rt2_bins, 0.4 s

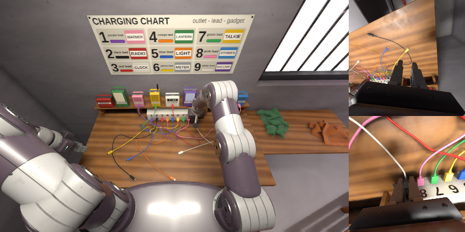R 582 -130 860, 27 0 -96, -1 100 0, 16. L 302 418 1026, 25 -19 -95, 49 87 -5, 24. Base. Head 0 52. Camera 18 1 1621, 61 0 -79, 0 -100 0

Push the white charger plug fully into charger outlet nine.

0 128 128 128 128 128 128 171 128 128 128 128 128 128 191 128 128 128 128 128
